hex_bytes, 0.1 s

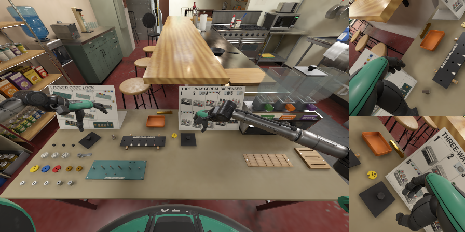R 138 491 400, 0 100 -2, -39 2 92, 40, tips 15 19 124, 24 74 125, 6 75 125, -10 40 66, -21 39 60. L -386 415 378, -1 100 -1, -44 -1 -90, 96, tips 15 17 120, 21 -111 121, 4 -111 123, -12 -112 119, -28 -109 99. Base. Head 0 45. Camera 1457, 0 71 70, 100 0 0

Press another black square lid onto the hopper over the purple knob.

84F86A8E87FA7FE80C95F8008008008008008008008008008008008008008008008008008008008008000008008008008008008008008008008008008008008008007FF7FC800800800
